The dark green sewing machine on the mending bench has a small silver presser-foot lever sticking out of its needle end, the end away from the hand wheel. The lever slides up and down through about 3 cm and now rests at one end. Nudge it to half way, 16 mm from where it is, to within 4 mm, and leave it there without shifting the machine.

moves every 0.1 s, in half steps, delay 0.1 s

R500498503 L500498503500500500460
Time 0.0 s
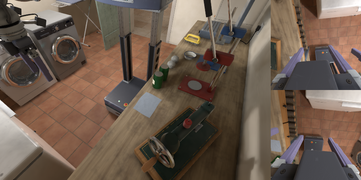C547 R381581364500600500415500553080e389518388 L414581338500600500415500553080e428518360

L513498503497498500460
L533498503496492499460
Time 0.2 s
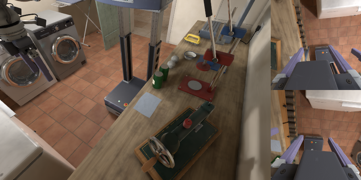C547 R381581364500600500415500553080e389518388 L414581338500600500415500553080e428518360

L562496505494486501500
L583496507493482499460
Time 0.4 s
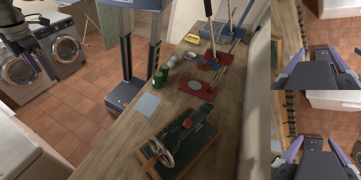C547 R381581364500600500415500553080e389518388 L420581338500600498413501549065e433518362

L602496506488480499460
L609496507487478500460
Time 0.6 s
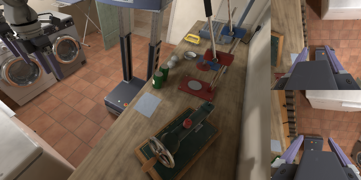C547 R381581364500600500415500553080e389518388 L428581339501600495410502544051e438518363

L616494507487476500460
L619494507488474499462
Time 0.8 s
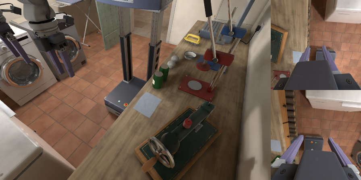C547 R381581364500600500415500553080e389518388 L439581339501600491407504537033e447518367

L616494507487474497500
L613494507487476497500
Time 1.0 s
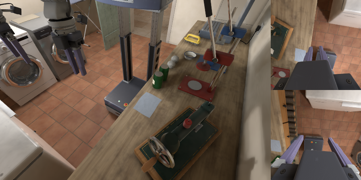C547 R381581365500600500415500553080e389518388 L451580340502599487404506528015e458518370

L615492509487476497500
L618492508487476500500
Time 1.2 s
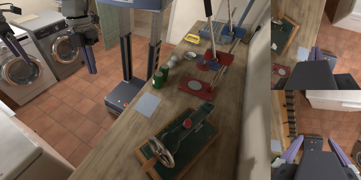C547 R381581364500600500415500553080e389518388 L463580340504598483402507519000e467518374

L616492507487476500500
L616492507488474499500
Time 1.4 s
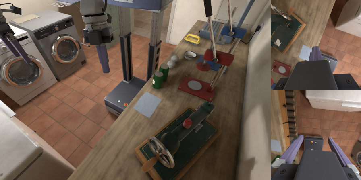C547 R381581364500600500415500553080e389518388 L475579341505598479401508510000e477518378

L615490509487474497500
L613490507487476497500
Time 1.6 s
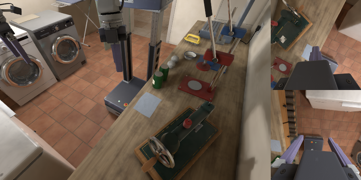C547 R381581364500600500415500553080e389518388 L487579341508597475400508501000e486518381

L615490509487476497500
L615488506488476499500
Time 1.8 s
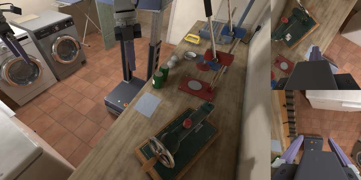C547 R381581364500600500415500553080e389518388 L499578342511595472401509492000e494518384

L616488507487474500500
L615488509487474497500
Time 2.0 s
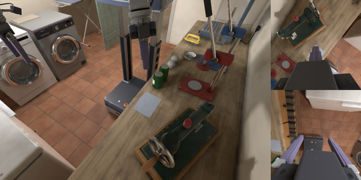C547 R381581365500600500415500553080e389518388 L511577342513594469402508483000e503518387

L615488509487474497500
L615486509487476497500
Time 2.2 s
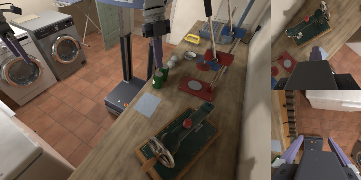C547 R381581364500600500415500553080e389518388 L523576343517592466404507473000e511518389

L615486509488476499500
L612486509488476499500
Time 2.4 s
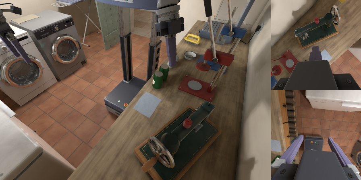C547 R381581364500600500415500553080e389518388 L535575344520591463407506465000e519518391

L615486509487474500500
L615486509487474497500
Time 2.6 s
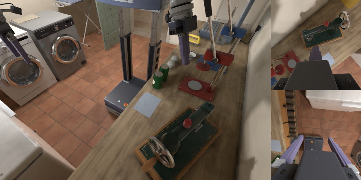C547 R381581365500600500415500553080e389518388 L547574344523589461410505457000e527518393

L608486508488476499500
L595486508488480499500
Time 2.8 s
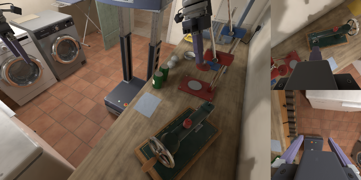C547 R381581365500600500415500553080e389518388 L559573345527587460414503448000e534518395

R499498502 L576488506491484498500
L555490505494488498500
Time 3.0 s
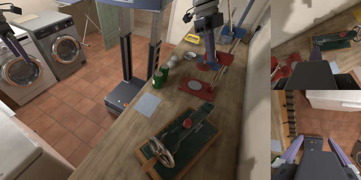C547 R381581364500600500415500553080e389518388 L568572346530586458418500443000e541518396

L530494503497492498500
L513496503498496499500
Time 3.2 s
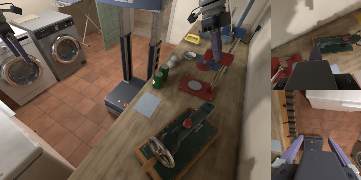C547 R381581365500600500415500553080e389518388 L573572346532585458420500440000e545518396

hold
hold
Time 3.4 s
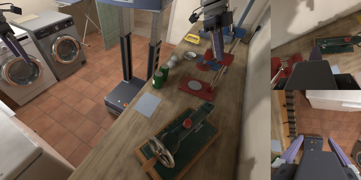C547 R381581364500600500415500553080e389518388 L574571346532585458421500439000e546518396

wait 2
L498496503
L496496505
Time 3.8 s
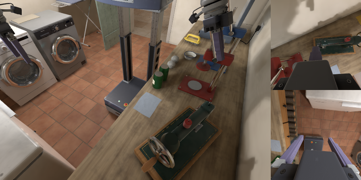C547 R381581364500600500415500553080e389518388 L574571346532585458421500439000e546518396

R499498502
hold
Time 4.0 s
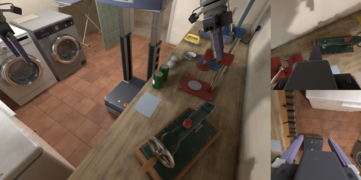C547 R381581364500600500415500553080e389518388 L574571346532585458421500439000e546518396

hold
L499498502
R499504502e500506500 L499504502e500506500
R499514502e500516500 L499514502e500516500
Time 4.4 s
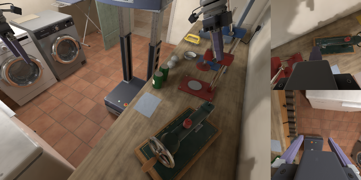C547 R381581364500600500415500553080e389518388 L574571346532585458421500439000e546518396

R499526502e500528500 L499524502e500528500
R499536502e500538500 L499534502e500538500
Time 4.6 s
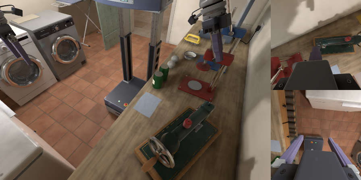C547 R381584364500600500415500553080e389521388 L574574346532585458421500439000e546521396

R499546502e500542500 L499544502e501542498
R499554502e500546500 L499552502e504546495
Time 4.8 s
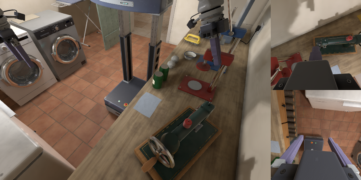C547 R381587364500600500415500553080e389523388 L574578346532585458421500439000e546523396

R499560502e500548500 L499558502e506548492
R499556502e500546500 L499554502e504546495
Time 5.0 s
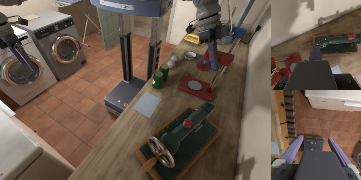C547 R381592364500600500415500553080e389528388 L574583346532585459421500439000e546528396

R499558502e500546500 L499552502e501546498
R499556502e500546500 L499550502e500546500
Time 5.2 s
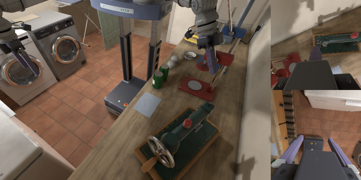C547 R381597364500600500415500553080e389533388 L574588346532586459421500439000e546533396

R499560502e500546500 L499554502e501546498
R499558502e500546500 L499554502e501546498
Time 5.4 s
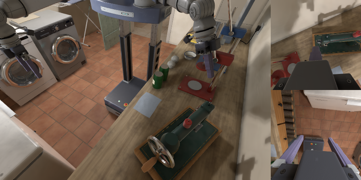C547 R381602364500600500415500553080e389538388 L574593346532586459421500439000e546538396

R499558502e500546500 L499552502e501546498
R499558502e500546500 L499550502e500546500
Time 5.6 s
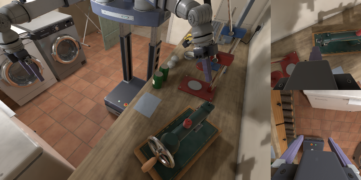C547 R381607364500600500415500553080e389543388 L574598346531586459421500439000e546543395

R499560502e502546501 L499554502e500546500
R499558502e502546501 L499552502e500546500
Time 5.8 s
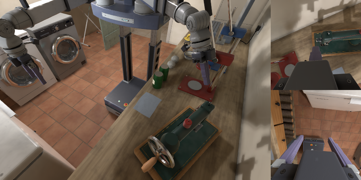C547 R381612364500600500415500553080e389548388 L574603346532586459421500439000e546548396

R499558502e502546501 L499552502e500546500
R500558503e502546501 L499552502e500546500
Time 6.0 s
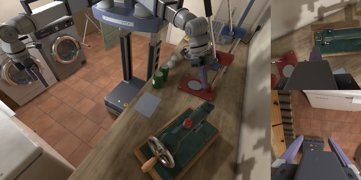C547 R381617364500600500415500553080e389553388 L574608346531586459421500439000e546553395

R500558503e502546501 L499554502e501546498
R499558502e500546500 L499552502e500546500
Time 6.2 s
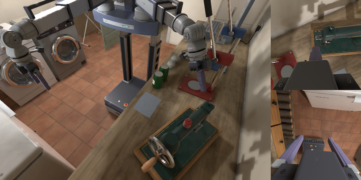C547 R381622365500600500415500553080e389558388 L574613346531586459421500439000e546558395

R499556502e500546500 L499550502e499546502
R499554502e500546500 L499548502e499546502
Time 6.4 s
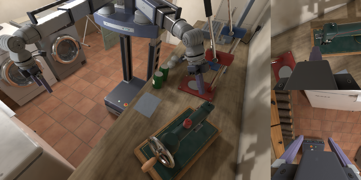C547 R381627364500600500415500553080e389563388 L574618346531586459421500439000e546563395

R499546502e500546500 L499542502e496546505
R499534502e500536500 L500530503e496536505
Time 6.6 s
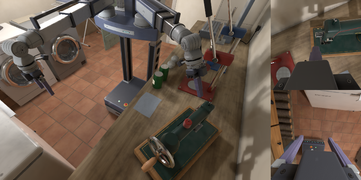C547 R381632365500600500415500553080e389568388 L574623346532585459421500439000e546568396

R499520502e500522500 L500516503e498522503
R499504502
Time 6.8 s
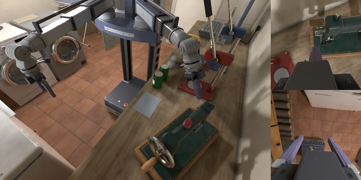C547 R381636364500600500415500553080e389572388 L574626346532585458421500439000e546572396

L499498502
hold
